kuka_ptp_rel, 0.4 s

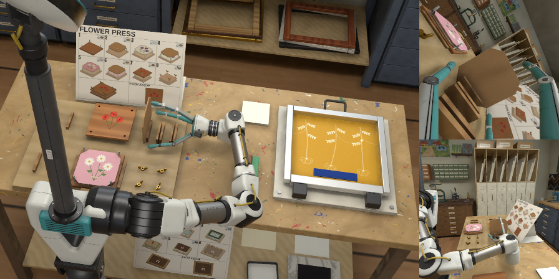R joints 43 50 -35 82 147 -75 -24, 583 -130 96, -1 100 1, 86 0 50, 175, tips 0 -96 200, 83 48 200, -83 48 200. Torso joints 307. Base. Camera -742 -410 1695, 62 3 -78, 12 -99 6

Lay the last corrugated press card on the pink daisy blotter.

PTP_REL {A1 -0.46, A2 -1.22, A3 -0.79, A4 1.26, A5 -1.55, A6 2.08, A7 0.01}
